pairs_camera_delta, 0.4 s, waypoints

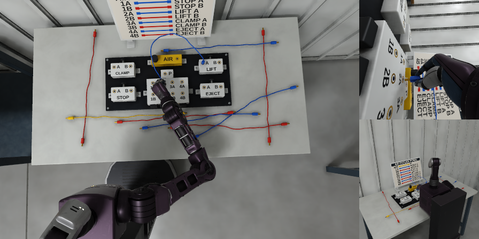R -85 -175 1204, 16 -68 71, -83 -48 -28, 1, tips 6 30 104, 13 50 106, 6 38 53, -8 36 47, -18 35 43. Base. Camera 2113, -1 -11 -99

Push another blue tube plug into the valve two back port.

position x=+0 y=+0 z=+2 rotation rx=+1.5 ry=-2.5 rz=+0.3 grip=-1 thumb thumb_x=+6 thumb_y=+15 thumb_z=-5 index index_x=+2 index_y=-14 index_z=-5 middle middle_x=+0 middle_y=-1 middle_z=+1 ring ring_x=+0 ring_y=+0 ring_z=+0 little little_x=+1 little_y=-1 little_z=+1 | base forward=+1 left=+1 turn_left=-0.1
